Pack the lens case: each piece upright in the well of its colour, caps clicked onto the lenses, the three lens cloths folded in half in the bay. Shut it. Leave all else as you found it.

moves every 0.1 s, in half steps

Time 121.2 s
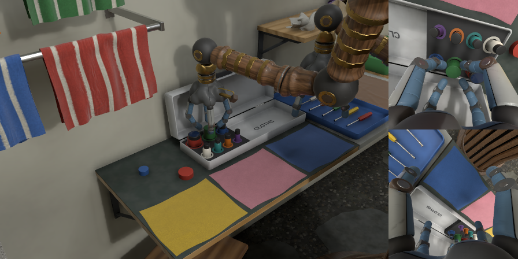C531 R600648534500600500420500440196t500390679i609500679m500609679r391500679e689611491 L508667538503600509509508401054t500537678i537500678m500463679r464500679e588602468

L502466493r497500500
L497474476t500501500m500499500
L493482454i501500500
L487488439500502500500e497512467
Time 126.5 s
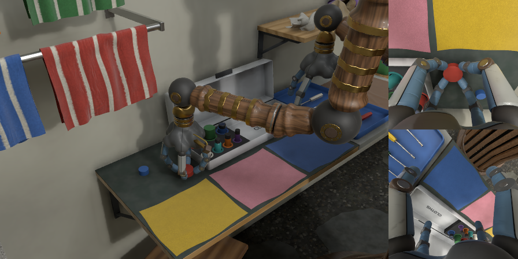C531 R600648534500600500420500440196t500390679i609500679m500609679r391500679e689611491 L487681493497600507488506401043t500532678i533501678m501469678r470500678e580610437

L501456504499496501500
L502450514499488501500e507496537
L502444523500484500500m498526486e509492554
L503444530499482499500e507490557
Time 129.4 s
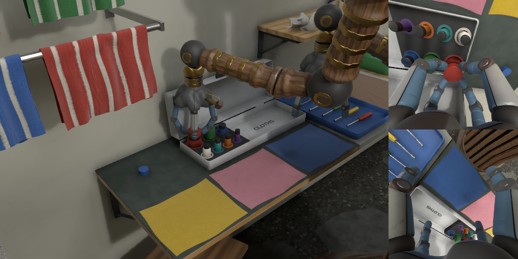C531 R600648534500600500420500440196t500390679i609500679m500609679r391500679e689611491 L494667528496600505503506400043t500532678i532500678m500469678r469500678e584603467

L501506499
L501506499
L503504497
L503504497
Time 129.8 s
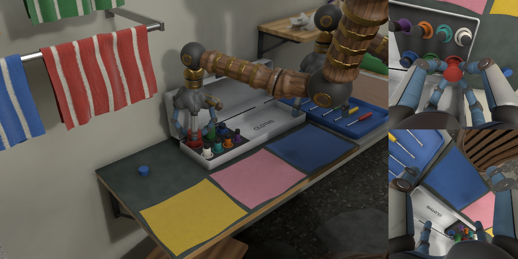C531 R600648534500600500420500440196t500390679i609500679m500609679r391500679e689611491 L494669528496600505503506400043t500532678i532500678m500469678r469500678e584603467

L501504499
L501504499
L501504499
L501506499
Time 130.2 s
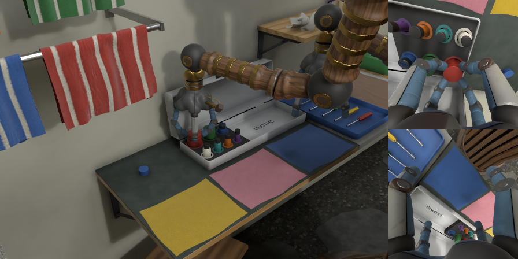C531 R600648534500600500420500440196t500390679i609500679m500609679r391500679e689611491 L494670528496600505503506400043t500532678i532500678m499469678r469500678e584603466

L501506499
L501506499i473501486m499526487r526500487
L501510499
L500512497
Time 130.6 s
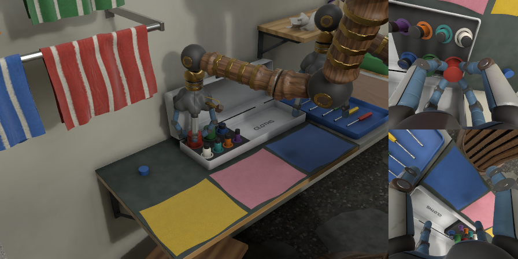C531 R600648534500600500420500440196t500390679i609500679m500609679r391500679e689611491 L494671528496600505503506400043t500531678i532500677m499469678r469500678e584603466

L500514497
L501514499
L501516499m501527485r527500485
hold
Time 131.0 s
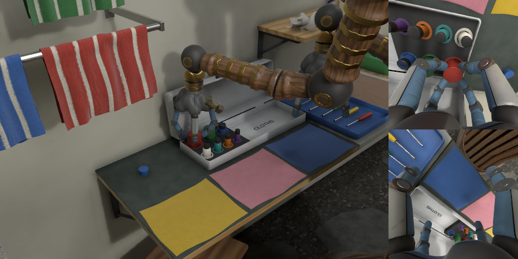C531 R600648533500600500420500440196t500390679i609500679m500609679r391500679e689611491 L494671528496600505503506400043t500531678i532500677m500469678r469500678e584603466

L501514499501500499500
hold
hold
L501510499
L501506499
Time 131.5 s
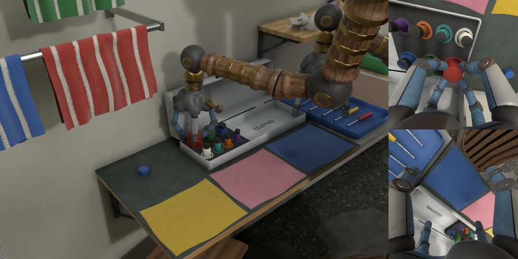C531 R600648534500600500420500440196t500390679i609500679m500609679r391500679e688611491 L494671528496600506503506400043t500531678i532500677m500469678r469500678e584603466

L501500499
L501496499
L501492499501500501500
L501488499
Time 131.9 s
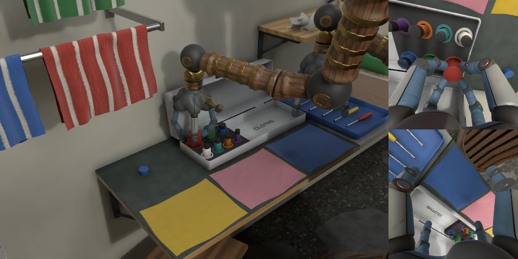C531 R600648534500600500420500440196t500390679i609500679m500609679r391500679e689611491 L494670528496600506503506400043t500532678i532501678m501469678r469499678e584603466

Li473499486m499527486r526501486
hold
hold
hold
L501500499
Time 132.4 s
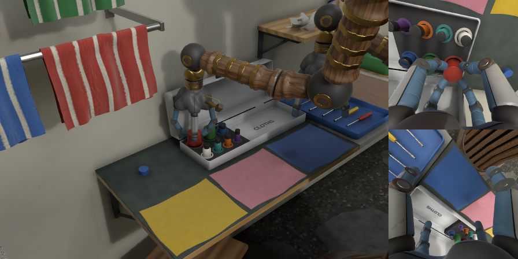C531 R600648534500600500420500440196t500390679i609500679m500609679r391500679e689611491 L494669528496600506503506400043t500532678i532501678m501469678r469500678e584603466

L503504500
hold
L501500499
hold
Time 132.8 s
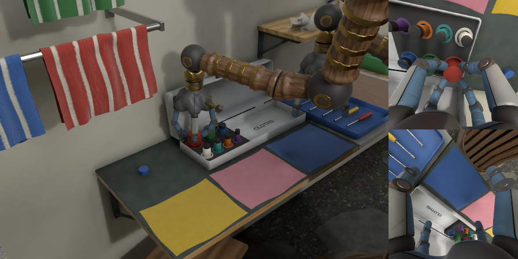C531 R600648534500600500420500440196t500390679i609500679m500609679r391500679e689611491 L494670528496600506503506400043t500532678i532501678m501469678r469500678e584603466

hold
Lt500486493i479499490m499520490r520501490
Lt500495498i493500497m500507497r507500497
Lt500501500i501500500m500499500r499500500
Lt500501500i501500500m500499500r499500500
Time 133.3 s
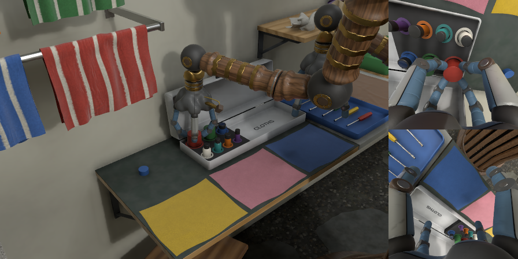C531 R600648534500600500420500440196t500390679i609500679m500609679r391500679e689611491 L494670528496600506503506400046t500533678i534501678m501467678r468500678e584603466

Lt500502500i501500500m500499500r499500500
Lt500502500i501500500m500499500r499500500
hold
Lm500499499r499500499
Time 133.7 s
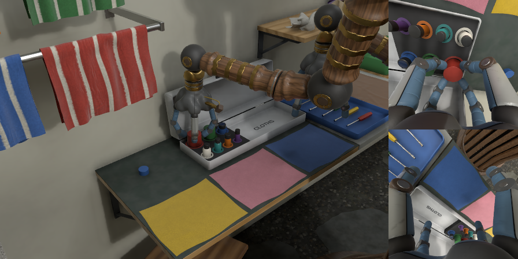C531 R600648534500600500420500440196t500390679i609500679m500609679r391500679e689611491 L494670528496600506503506400050t500535678i535501678m500465678r466500678e584603466

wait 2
Li501500500m500499501r498500501
Lt500501500i502500500m500498501r498500501
Lt500502500r497500501
L503496497t500502501
L503482497
L503468497m500499500
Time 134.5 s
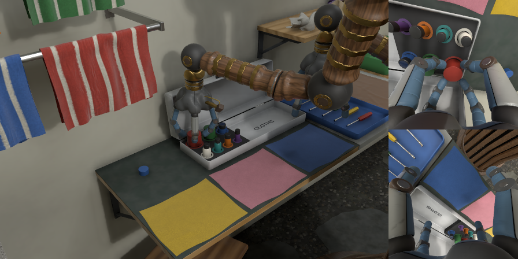C531 R600648534500600500420500440196t500390679i609500679m500609679r391500679e689611491 L494669528496600506503506400054t500538679i537501678m500463678r463500678e584603465

L502464496i501499501
L500468489e502496511
L493478471
L487488454
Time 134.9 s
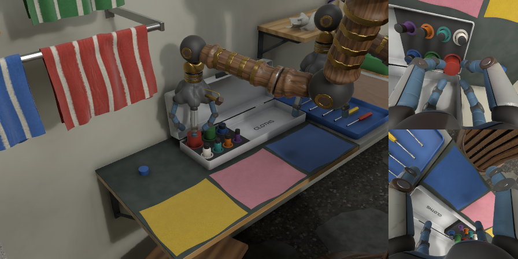C531 R600648534500600500420500440196t500390679i609500679m500609679r391500679e689611491 L494662525496600506503506400055t500538679i538500679m500463678r463500679e585603465

L484492444
L485492449
L490496469
hold
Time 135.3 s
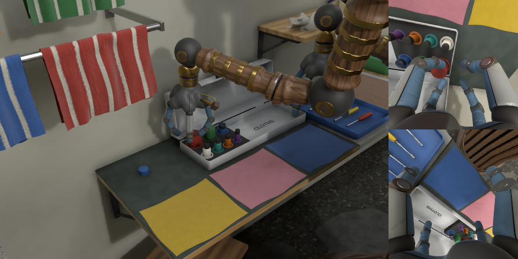C531 R600648533500600500420500440196t500390679i609500679m500609679r391500679e689611491 L490661515496600507503507400055t500538679i538500679m500463678r463500679e583605459

hold
hold
L471502481t500497500i496500500m500502501r502500501
L440506463t500494500i494500500m500504501r504500501
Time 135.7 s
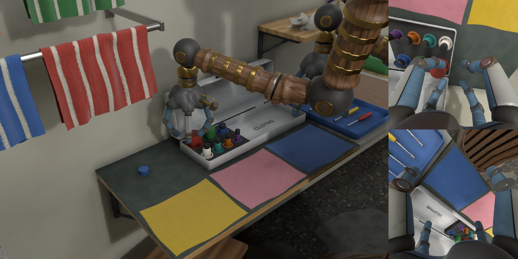C531 R600648534500600500420500440196t500390679i609500679m500609679r391500679e689611491 L488661514496600506503506400054t500537679i538500679m500463679r463500679e582605461

L429508457r505500500
L429506462500500500500t500498499i498500499m500502499r502500499e460480540
L431506461t500495498i492500497m500509497r509500497e458480540
L432506462t500499500i498500500m500503500r503500500e455480531
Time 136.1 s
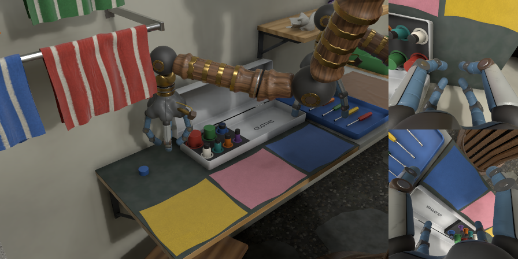C531 R600648534500600500420500440196t500390679i609500679m500609679r391500679e689611491 L472664505497600506503506400044t500531678i532500678m500467678r468500678e573601468

L440512471t500496499i494500498m500506498r506500498
L452516484t500492497i488500495m500512495r511500495
L456520491t500501501i502500501m500499501r498500501
L458520493
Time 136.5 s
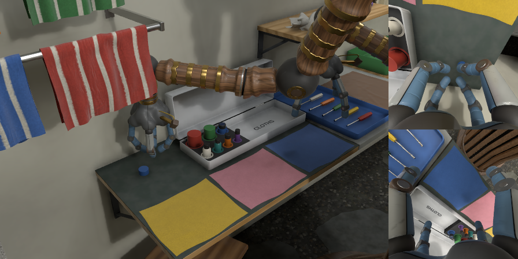C531 R600648533500600500420500440196t500390679i609500679m500609679r391500679e689611491 L460668500497600506503506400029t500525677i523500675m500477675r477500675e564597472

L459520492
L463522493
L480528496
L496532498
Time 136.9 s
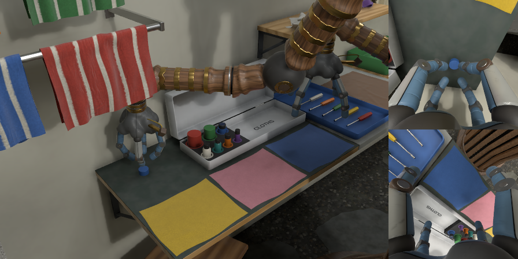C531 R600648534500600500420500440196t500390679i609500679m500609679r391500679e689611491 L452674499497600506503506400041t500531679i531500679m500470679r469500679e556594474

L501520499
L504504499499500501500
hold
hold
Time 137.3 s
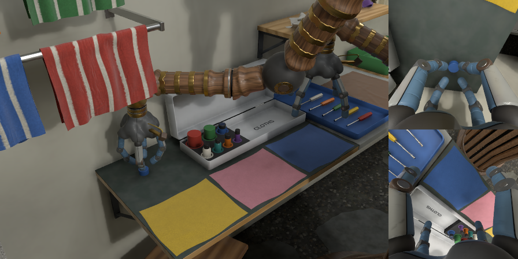C531 R600648533500600500420500440196t500390679i609500679m500609679r391500679e689611491 L452676499497600505503505400041t500531679i531500679m500470679r469500679e556595474

L501508501
L500520500501500501500
L501524499
L501522499
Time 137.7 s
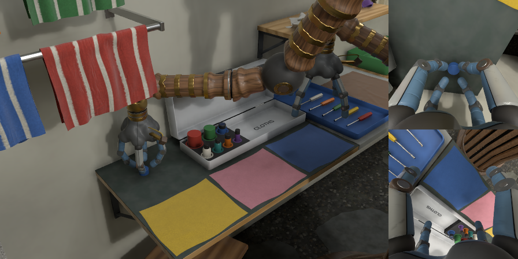C531 R600648534500600500420500440196t500390679i609500679m500609679r391500679e689611491 L452680499496600506503506400041t500531679i531500679m500470679r469500679e555595473

L501518499e496496507
L501512499e497496506
L503510500e497498503
L503510500e497498500
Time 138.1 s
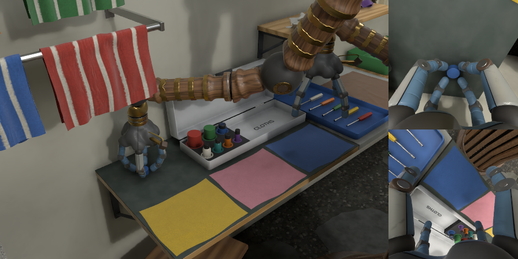C531 R600648534500600500420500440196t500390679i609500679m500609679r391500679e689611491 L451684499496600506503506400041t500531679i531500679m500470679r469500679e555594473

Le497498500
hold
hold
Lt500494500i495500500m500505500r505500500
hold
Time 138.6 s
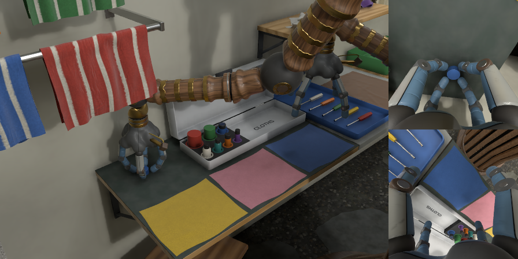C531 R600648533500600500420500440196t500390679i609500679m500609679r391500679e689611491 L451685499496600506503506400039t500530679i530500679m500470679r470500679e555595473

Lt500494500i495500500m500506500r505500500
Lt500494500i494500500m500506500r505500500
Lt500499500i495500500m499501500r506500500
Lt500500499i497500500r501500500
